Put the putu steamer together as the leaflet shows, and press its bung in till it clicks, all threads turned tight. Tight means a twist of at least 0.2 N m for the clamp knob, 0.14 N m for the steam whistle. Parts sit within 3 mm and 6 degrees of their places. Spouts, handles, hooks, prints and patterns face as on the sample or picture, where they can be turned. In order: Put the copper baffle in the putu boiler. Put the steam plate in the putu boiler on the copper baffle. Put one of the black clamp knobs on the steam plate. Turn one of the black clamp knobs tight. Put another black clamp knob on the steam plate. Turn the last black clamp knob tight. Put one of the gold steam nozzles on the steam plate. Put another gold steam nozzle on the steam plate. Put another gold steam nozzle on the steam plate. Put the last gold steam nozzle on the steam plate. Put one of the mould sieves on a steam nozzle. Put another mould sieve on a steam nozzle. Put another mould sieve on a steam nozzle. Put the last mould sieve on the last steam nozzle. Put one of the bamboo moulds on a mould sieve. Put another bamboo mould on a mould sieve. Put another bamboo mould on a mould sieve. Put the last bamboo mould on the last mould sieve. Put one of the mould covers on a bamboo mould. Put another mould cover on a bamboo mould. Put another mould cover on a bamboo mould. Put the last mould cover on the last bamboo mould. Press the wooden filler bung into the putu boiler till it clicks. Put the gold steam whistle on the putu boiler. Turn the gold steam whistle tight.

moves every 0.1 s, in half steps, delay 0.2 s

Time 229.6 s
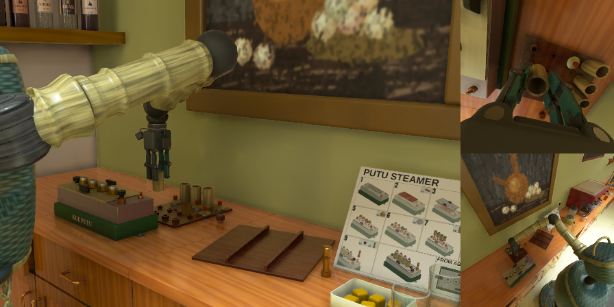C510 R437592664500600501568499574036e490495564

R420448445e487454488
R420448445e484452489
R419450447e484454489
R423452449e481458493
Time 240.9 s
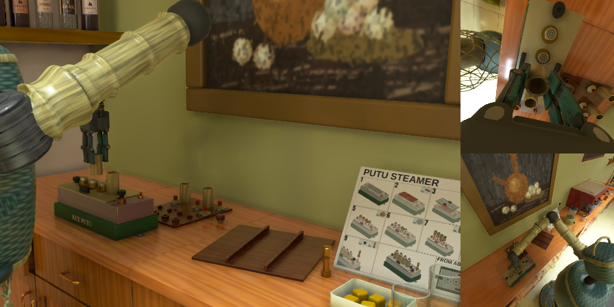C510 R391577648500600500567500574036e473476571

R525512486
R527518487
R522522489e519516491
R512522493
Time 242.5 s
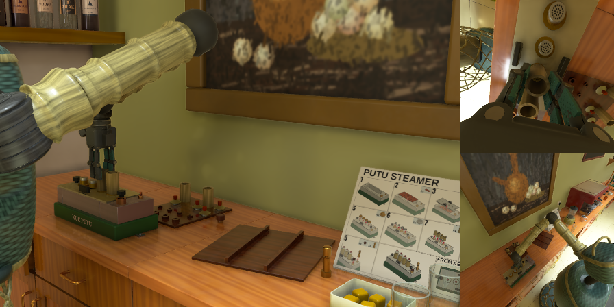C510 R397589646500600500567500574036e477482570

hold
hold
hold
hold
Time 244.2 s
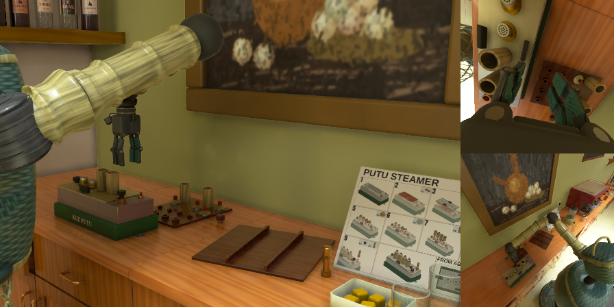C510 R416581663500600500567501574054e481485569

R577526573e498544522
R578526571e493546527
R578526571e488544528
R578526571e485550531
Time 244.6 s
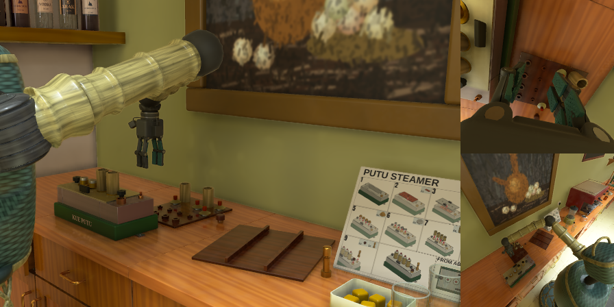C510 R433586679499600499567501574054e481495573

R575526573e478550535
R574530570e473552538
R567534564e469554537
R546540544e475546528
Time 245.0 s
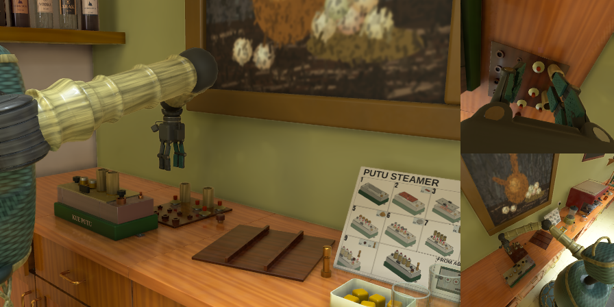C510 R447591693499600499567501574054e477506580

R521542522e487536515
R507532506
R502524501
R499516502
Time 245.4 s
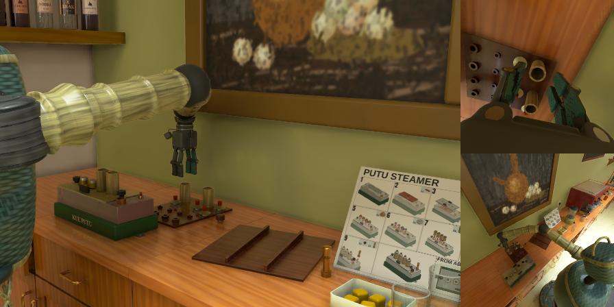C510 R458600703499600499567501574054e472516586

R498512501
R498508499
R501504498
hold
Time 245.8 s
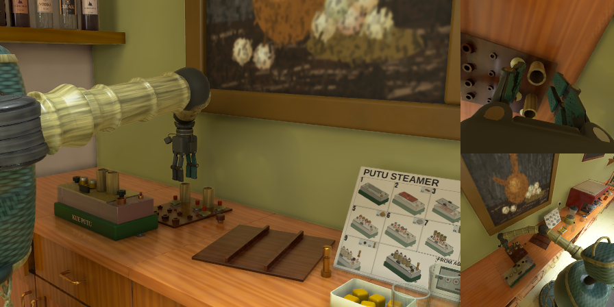C510 R458604703500600500567500574054e472518587

hold
hold
R500510500
R501522498
R501532498
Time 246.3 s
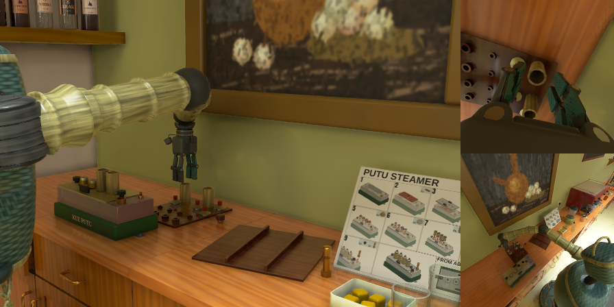C510 R458604703500600500567500574054e472518587

R500536500
R500532500
R500522500
R500510500
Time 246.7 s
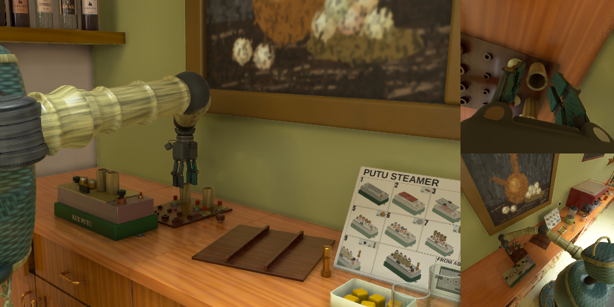C510 R458609703500600500567500574054e471522588

R499504498
hold
R500500500500500500478
hold
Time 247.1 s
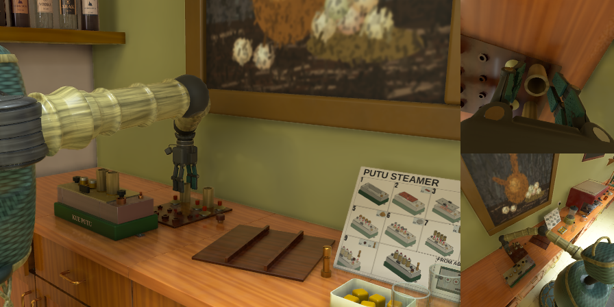C510 R458614703500600500567500574054e471523588

hold
hold
hold
hold
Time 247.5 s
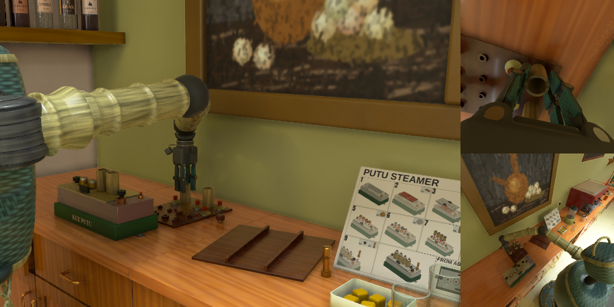C510 R458614703500600500567500574037e471523588

R498498499500500500495
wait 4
R500500500
hold
hold
R500488500e502498499
R498474499e506492493
R491454495
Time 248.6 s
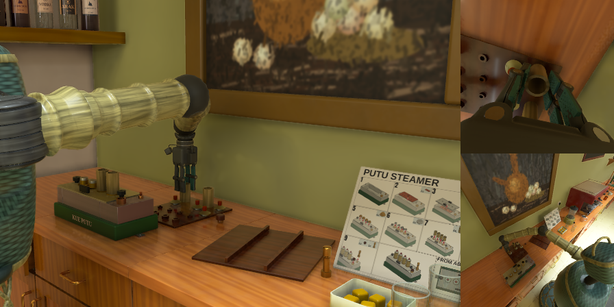C510 R458614703500600500567500574036e471523588

R478440488
R453438475
R428448459e517446476
R418458452e514452479
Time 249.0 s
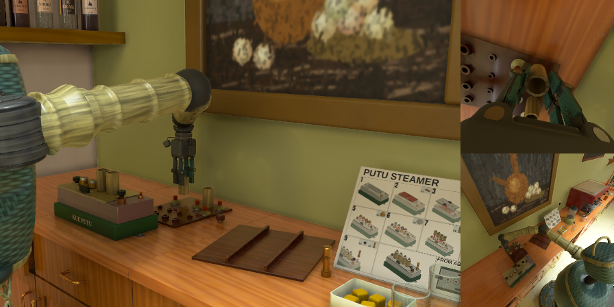C510 R456605702500600500568500574036e473517586

R416462452e507452483
R413462453e502454486
R411462453e497452487
R412462451e495454488
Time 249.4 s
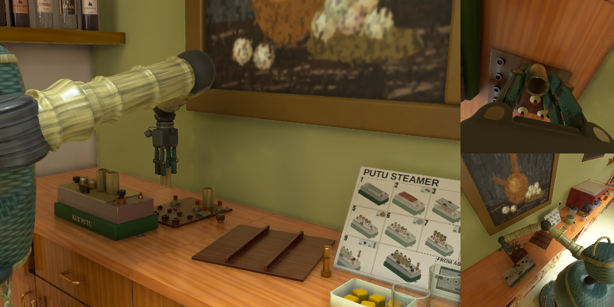C510 R439595692501600500567499574036e475505582

R414462451e490454491
R413462453e487458494
R411462453e485460496
R411462453e482460497
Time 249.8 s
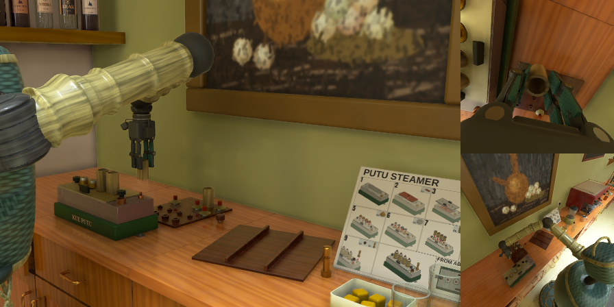C510 R421587681500600501568499574036e474495579

R413462453e480462499
R413462453e477462500
R413464453e472464503
R417466456e472466503
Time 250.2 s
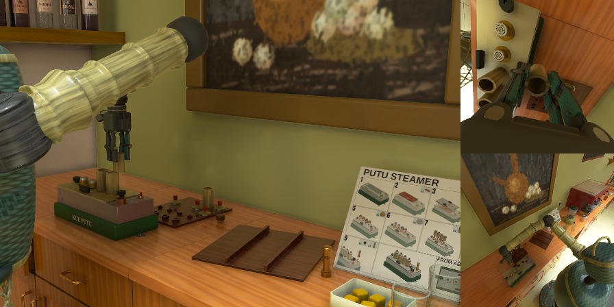C510 R402579670500600500568499574036e470485578

R424472458e474470503
R448490471e482486505
R473510484e490500507
R489522495e496510507
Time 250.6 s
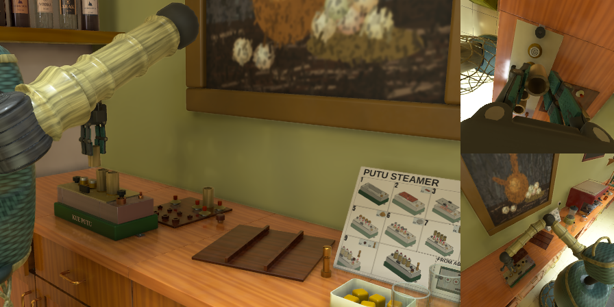C510 R384572660500600500568500574036e465477578

R498520499e498510506
R500514500e501508504
R500508500e501504502
R500506500e499502502
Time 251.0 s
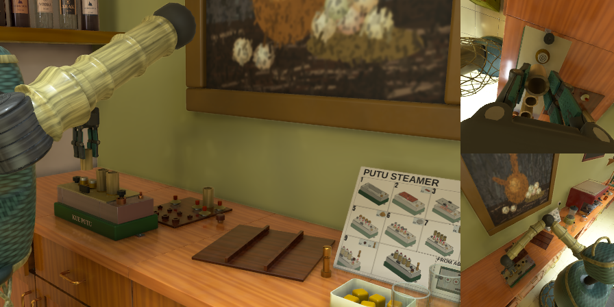C510 R381575658500600500567500574036e463478579

R500506500e499502502
Re499502502
hold
hold
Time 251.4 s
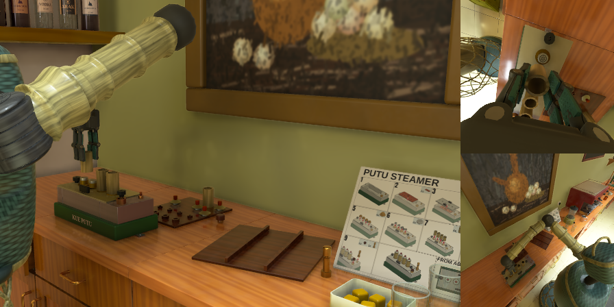C510 R381577658500600500567500574036e463479580

R512504493
R525510486
R528516483
R523520486e519510491
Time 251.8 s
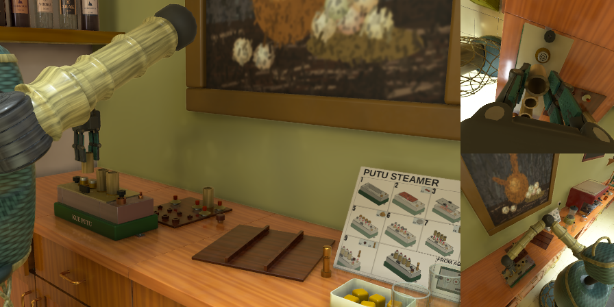C510 R382577658500600500567500574036e464479579

R512520495e511512499
R502520499e501510504
R498520499e498510506
R498518499e498510506
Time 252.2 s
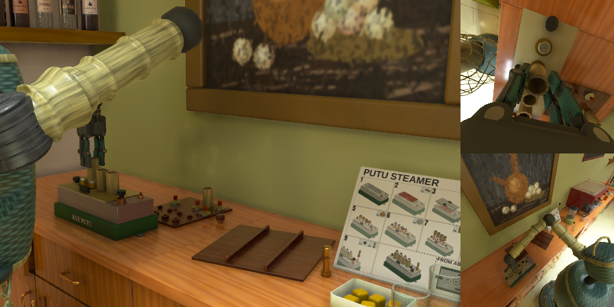C510 R387582655500600500568500574036e468480577

R500518500e498508506
R500518500e498508506
R500518500e501510504
R500516500e501508504
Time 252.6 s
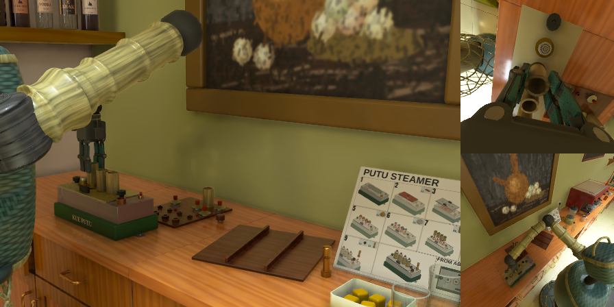C510 R386586655500600500567500574036e468482579

R501510498e499504502
Re499502502
hold
hold
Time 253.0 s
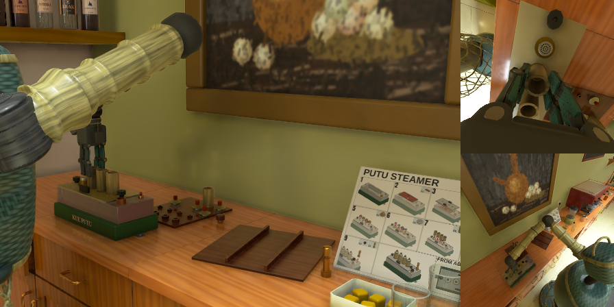C510 R387589655500600500567500574036e468484579

R498500499500500500513
hold
hold
R500500500
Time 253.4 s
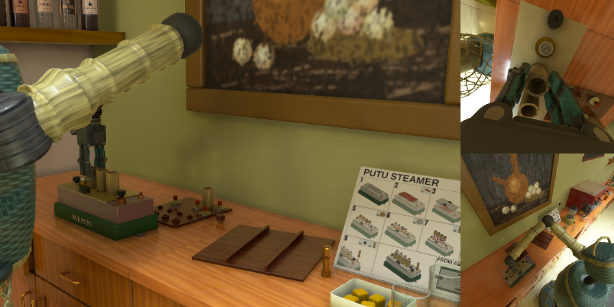C510 R386589655500600500568500574048e468484579

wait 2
R500488500
R502472501
R508450502e504478485
R521438508500500500505e512478478
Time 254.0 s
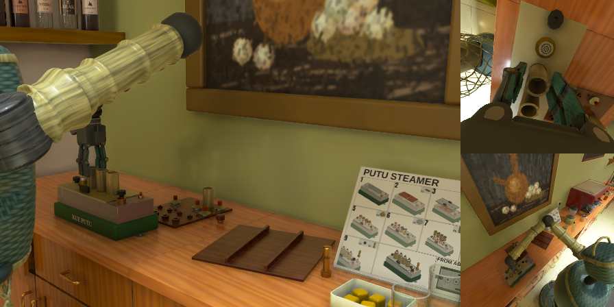C510 R387588655500600500567500574049e468483579

R555460517e525494476
R586492528e538514475
R602514535500500500500e541526478
R604520535e539528480
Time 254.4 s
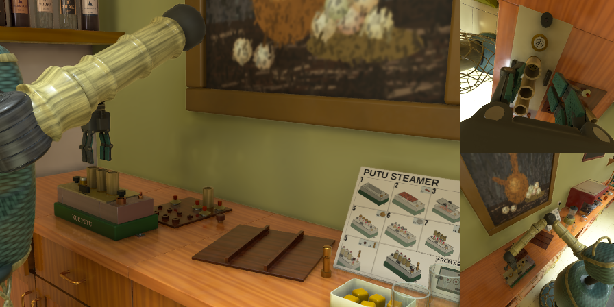C510 R390578656500600500567500574055e471480575

R603520533e536530483
R601520532e533532484
R602522535e528530487
R604524535e526532489
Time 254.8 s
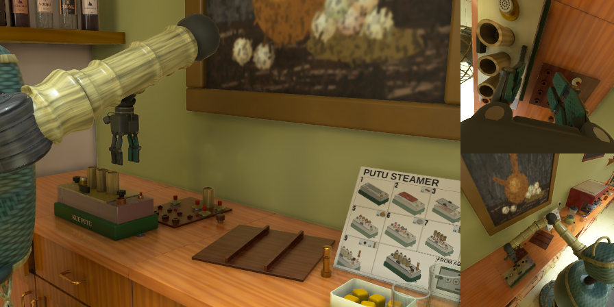C510 R415581665500600500567501574054e480486571

R602520535e524532490
R601520532e521534493
R601520532e516530496
R603522533e513532499
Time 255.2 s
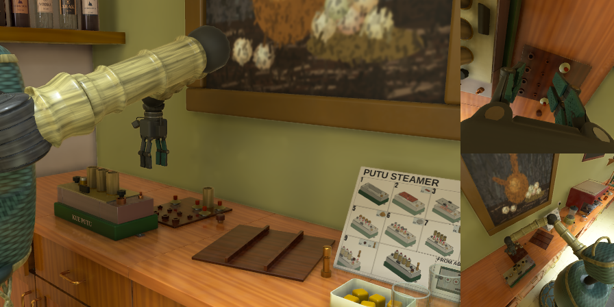C510 R435585672499600500567501574054e486494568

R602522535e510536503
R601522534e507538506
R597522533e504538509
R589526531e499536512
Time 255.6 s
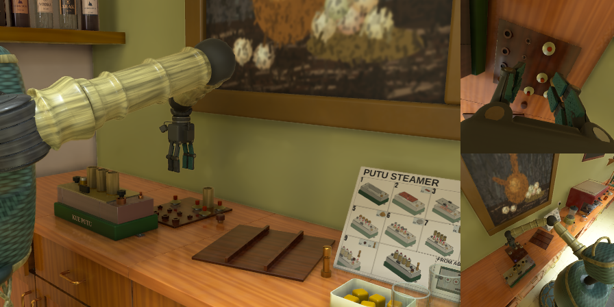C510 R460590680499600499567501574054e489501568

R562536523e496536513
R532542513e497532512
R511534505e501524504
R502524501
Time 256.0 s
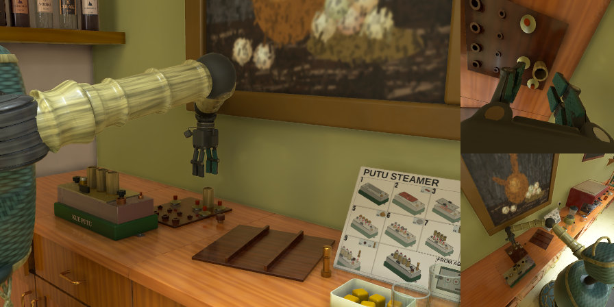C510 R479596687499600499567501574054e489510571

R498516499
R498510499
R498508499
R498506499
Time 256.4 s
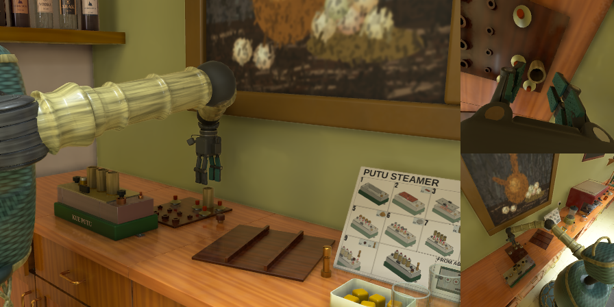C510 R480602687500600500567500574054e489514571

hold
hold
hold
R500510500
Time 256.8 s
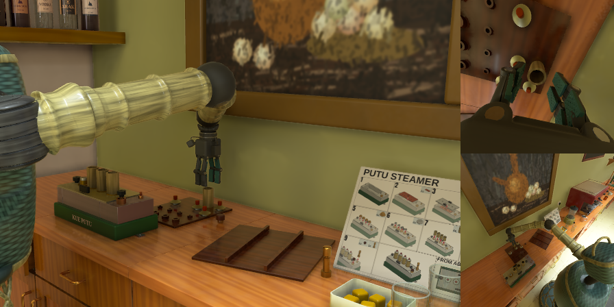C510 R480604687500600500567500574054e489515572

R501522498
R499536498
R498540499
R500534500
R500522500
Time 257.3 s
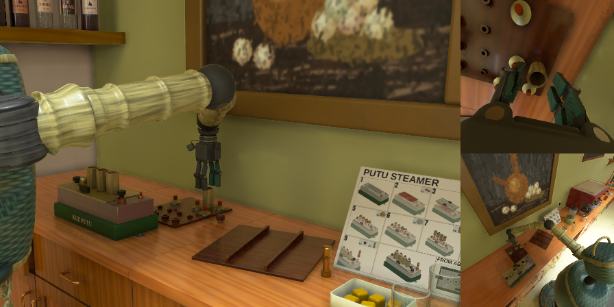C510 R480608687500600500567500574054e489517572

hold
R498502499
R500500500500500500478
hold
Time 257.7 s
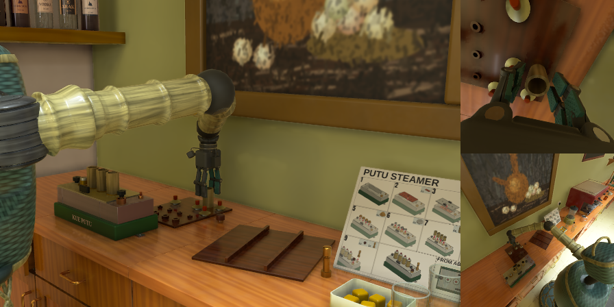C510 R480614687500600500567500574054e488519573

hold
hold
hold
R498500499501500498495
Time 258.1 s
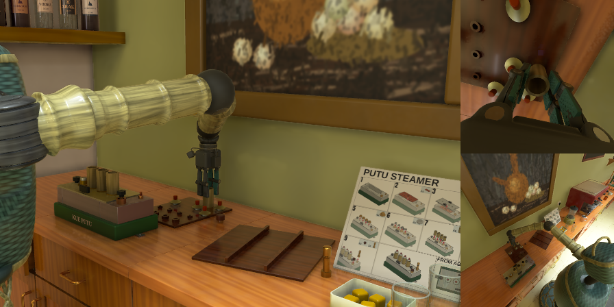C510 R480614687500600500567500574036e488519573

hold
R500500500500500500500
hold
R499498502e504508495
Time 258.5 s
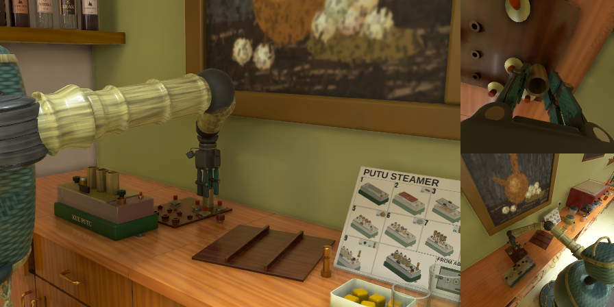C510 R480614687501600500567499574036e488519573

R499486502e502502499
R496472499
R485452496
R467438493
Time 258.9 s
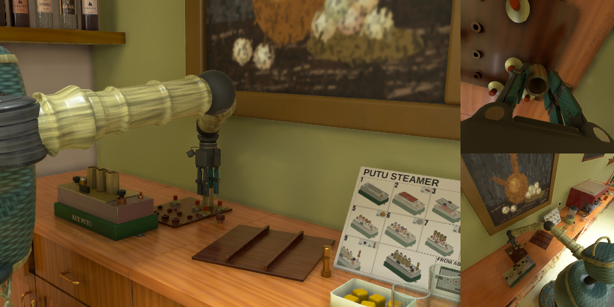C510 R480612687501600500567500574036e489520573

R438440491
R410454488e492460498
R397464484e492468500
R395466483
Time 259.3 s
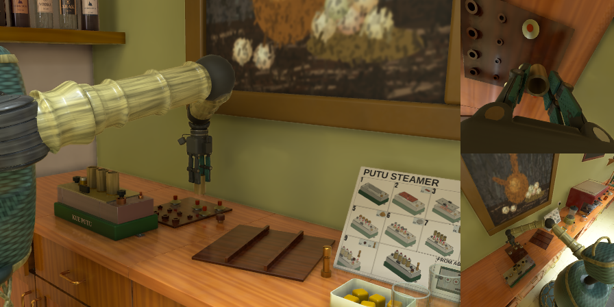C510 R470600685501600500567499574036e488510571

R395466483
R395466483e478466511
R395468483e476468512
R397468484e473468513
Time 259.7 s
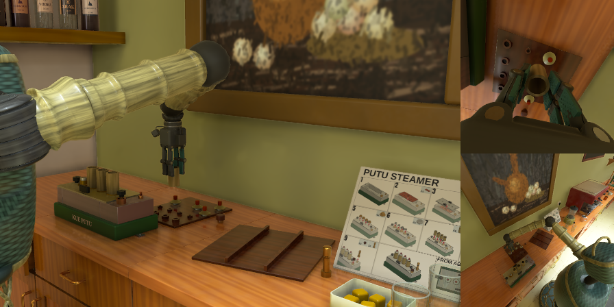C510 R447593681501600500567499574036e485501572

R395468483e470472517
R395466483
R397466484
R397466484e461470520
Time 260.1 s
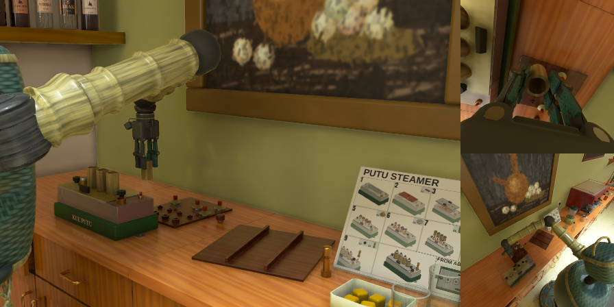C510 R424586677501600500568499574036e479494575

R395468483e461476520
R395468483499500502500e457474521
R395468483e452474522
R397466484e450472522
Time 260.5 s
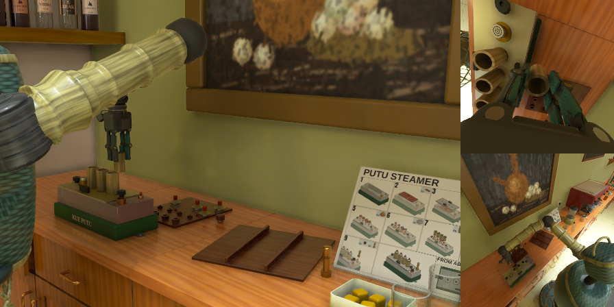C510 R402579673501600500567499574036e470487579

R399468484e450476522
R405474484e452482522
R428490488
R457506492
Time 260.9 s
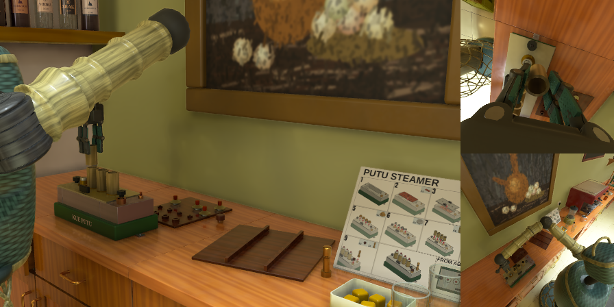C510 R379572669500600500568500574036e459481584

R480516497
R496520499
R500516500
R500512500
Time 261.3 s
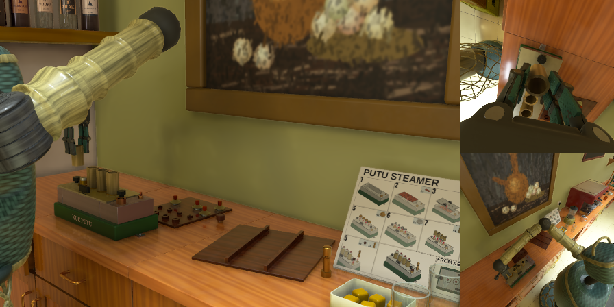C510 R371574667500600500568500574036e453480587

R500508500
R500506500
hold
hold
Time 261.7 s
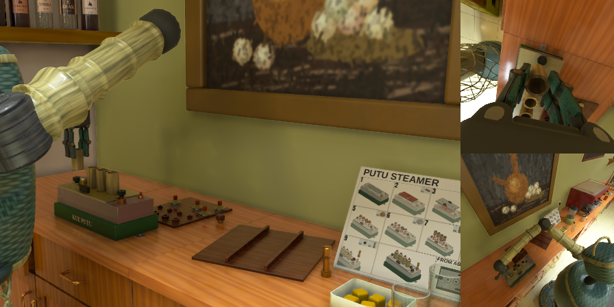C510 R370576668500600500568500574036e453481587

hold
R512506493
R527512487e526506489
R530518483
R523520486
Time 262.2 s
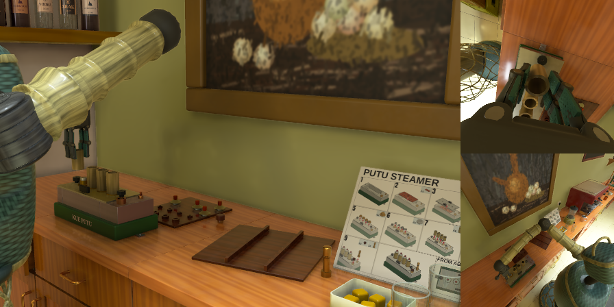C510 R371577667500600500568500574036e453481587

R510520493
R502520499
R500520500
R500520500
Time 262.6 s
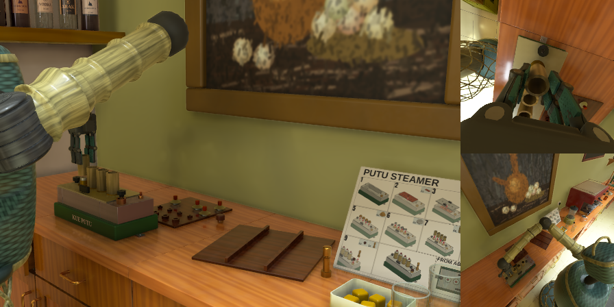C510 R376581664500600500568500574036e458483585

R500518500e503514505
R498518499
R500518500
R500516500
